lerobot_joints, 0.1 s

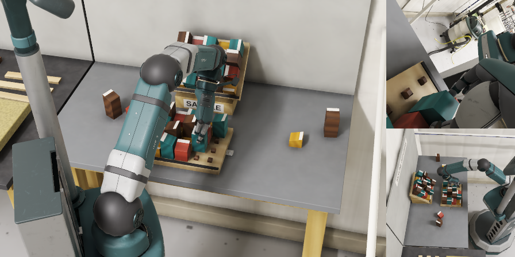R joints -52 45 77 98 158, 349 364 86, -23 8 -97, -35 -94 1, 29, tips 15 16 124, 15 75 125, 6 45 64. Torso joints 590. Base. Camera 52 -913 1270, 16 73 -66, 97 -25 -4
{"j1.pos": -51.6, "j2.pos": 44.9, "j3.pos": 77.3, "j4.pos": 97.7, "j5.pos": 157.5, "grip.pos": 30, "thumb_x.pos": 15.1, "thumb_y.pos": 16.1, "thumb_z.pos": 124.3, "index_x.pos": 15.0, "index_y.pos": 75.0, "index_z.pos": 125.2, "middle_x.pos": 6.4, "middle_y.pos": 44.7, "middle_z.pos": 63.8, "t1.pos": 590.2, "forward.pos": 0.0, "left.pos": 0.0, "turn_left.pos": 0.0}

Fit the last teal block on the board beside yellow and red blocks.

{"j1.pos": -51.6, "j2.pos": 41.4, "j3.pos": 78.1, "j4.pos": 99.6, "j5.pos": 159.1, "grip.pos": 33, "thumb_x.pos": 15.2, "thumb_y.pos": 15.1, "thumb_z.pos": 124.3, "index_x.pos": 15.0, "index_y.pos": 79.3, "index_z.pos": 125.2, "middle_x.pos": 6.4, "middle_y.pos": 44.6, "middle_z.pos": 70.2, "t1.pos": 590.3, "forward.pos": 0.0, "left.pos": 0.0, "turn_left.pos": 0.0}
